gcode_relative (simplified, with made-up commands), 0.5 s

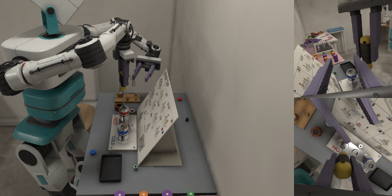R 322 138 258, 0 0 -100, 73 -69 0, 32. L 389 182 267, 0 -99 -13, -100 0 0, 52. Base. Camera 723 -858 840, -23 81 -53, 96 29 3

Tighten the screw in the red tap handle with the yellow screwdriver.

T1 G91 G1 X-2.4 Y0.4 Z0.1 A0.0 B-0.2 C62.8 S0.0
